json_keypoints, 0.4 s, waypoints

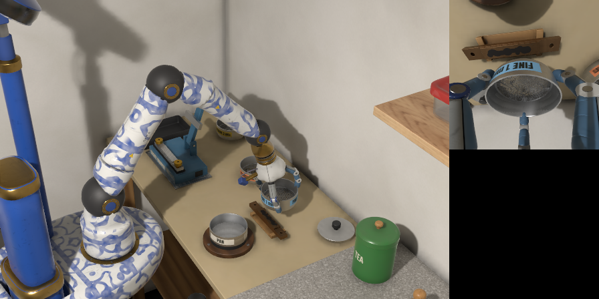R 567 -137 87, 30 -8 -95, 71 69 17, 104, tips 0 -61 147, 52 29 146, -52 30 147. Base. Camera -570 -1270 1333, 52 64 -56, 77 -64 -1
{"arm": {"points": [530.5, -126.6, 200.5, 522.8, -179.3, 76.3, 610.8, -93.7, 96.9], "thumb": [0.0, -61.3, 146.7], "index": [52.2, 29.3, 146.4], "middle": [-51.5, 29.9, 146.6]}, "base": [0.0, 0.0, 0.000]}

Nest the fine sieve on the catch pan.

{"arm": {"points": [435.9, -119.1, 224.6, 429.1, -167.1, 101.9, 510.8, -95.9, 118.5], "thumb": [0.0, -27.0, 141.9], "index": [7.7, 3.5, 134.7], "middle": [-8.6, 5.8, 136.5]}}
